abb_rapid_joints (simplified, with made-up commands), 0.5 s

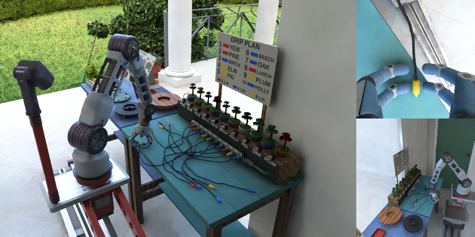R joints 66 34 130 25 24 -147, 476 -334 1, 11 17 -98, 53 82 20, 20, tips 19 -18 130, 18 19 131, -18 19 131, -18 -18 130. Torso joints 408. Base. Camera -831 299 915, 73 -50 -46, -56 -83 0
MoveAbsJ [66.3,33.8,130.4,24.8,24.0,-146.8], v10, fine, tool0;
g_MoveTo 20.2;
Set_thumb [18.9,-17.5,130.2];
Set_index [18.4,18.7,130.6];
Set_middle [-18.4,18.8,130.7];
Set_ring [-18.4,-18.3,130.3];
Set_torso [408.1];
Set_base [0.0,0.0,0.0];

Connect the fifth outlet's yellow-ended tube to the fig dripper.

MoveAbsJ [66.3,34.2,130.5,25.3,23.6,-147.1], v10, fine, tool0;
g_MoveTo 12.5;
Set_thumb [18.4,-13.9,130.7];
Set_index [18.4,13.7,130.6];
Set_middle [-18.4,13.8,130.7];
Set_ring [-18.4,-13.8,130.9];
